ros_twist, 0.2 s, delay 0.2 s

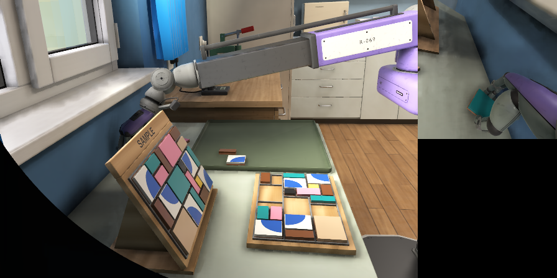R 896 194 806, 0 0 -100, 77 64 0, 47, tips 15 16 122, 23 79 123, 7 78 123, -9 30 72, -16 30 62. Base. Camera 591 1180 1205, 9 -94 -33, -100 -8 -4

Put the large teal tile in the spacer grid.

twist: {linear: {x: -0.001, y: -0.001, z: 0.018}, angular: {x: 0.00, y: 0.00, z: 0.00}}
gripper: {position: 0.032}
thumb: {thumb_x: 0.000, thumb_y: 0.000, thumb_z: 0.000}
index: {index_x: 0.000, index_y: 0.000, index_z: 0.000}
middle: {middle_x: 0.000, middle_y: 0.000, middle_z: 0.000}
ring: {ring_x: 0.000, ring_y: -0.001, ring_z: -0.005}
little: {little_x: -0.001, little_y: 0.000, little_z: -0.007}
cmd_vel: {linear: {x: 0.000, y: 0.000}, angular: {z: 0.00}}
